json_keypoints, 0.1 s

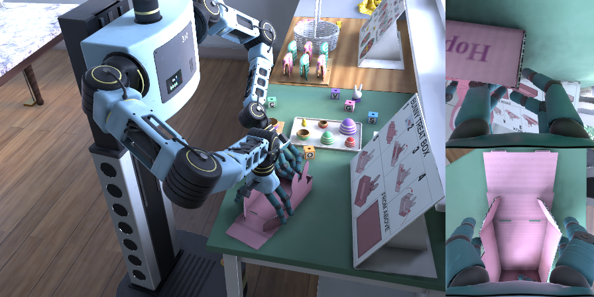R 356 -49 783, 0 0 -100, -97 23 0, 112, tips 19 -75 126, 19 75 126, -19 75 126, -19 -75 126. L 404 121 782, 72 -27 -64, 24 96 -13, 8, tips 17 11 133, 19 -13 130, -19 -31 131, -19 -9 118. Base. Camera 647 -873 1648, -35 72 -60, 92 39 -7
{"right": {"points": [355.7, -48.9, 902.5, 419.9, -64.3, 782.6, 291.9, -33.4, 782.4], "thumb": [18.9, -75.1, 126.0], "index": [18.6, 74.8, 125.7], "middle": [-18.6, 75.1, 126.1], "ring": [-18.6, -75.1, 126.0]}, "left": {"points": [317.6, 153.1, 858.5, 407.7, 134.5, 780.3, 401.2, 107.9, 784.0], "thumb": [16.7, 10.5, 133.4], "index": [18.6, -13.2, 129.7], "middle": [-18.6, -31.2, 131.5], "ring": [-18.6, -8.6, 117.9]}, "base": [0.0, 0.0, 0.000]}

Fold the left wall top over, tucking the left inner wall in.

{"right": {"points": [355.5, -48.1, 902.1, 419.7, -63.5, 782.2, 291.7, -32.6, 782.0], "thumb": [18.9, -75.6, 126.2], "index": [18.6, 75.5, 125.8], "middle": [-18.6, 74.8, 126.2], "ring": [-18.6, -74.8, 126.1]}, "left": {"points": [317.6, 153.1, 858.4, 411.2, 148.5, 778.3, 397.8, 93.9, 785.8], "thumb": [17.7, 27.6, 131.4], "index": [18.6, -27.2, 130.7], "middle": [-18.6, -40.2, 131.5], "ring": [-18.6, 15.4, 127.9]}}
